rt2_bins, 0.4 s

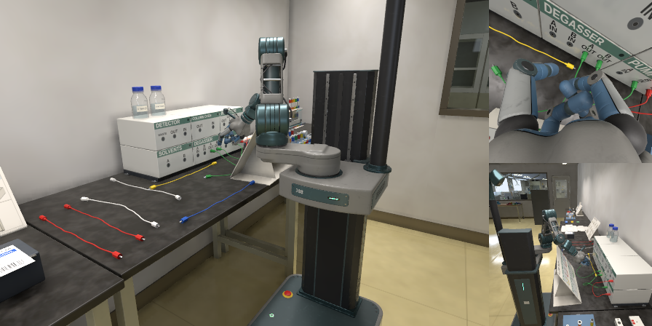R -132 -534 921, 7 -66 -75, -95 18 -25, 10, tips 0 -41 157, 5 0 151, 0 -13 139, 23 0 98. Base. Camera 1014 349 1250, -79 -54 -29, -56 83 -2

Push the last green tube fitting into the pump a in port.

0 187 123 95 135 125 240 228 128 128 128 128 128 128 128 128 128 128 128 128 128 128 128
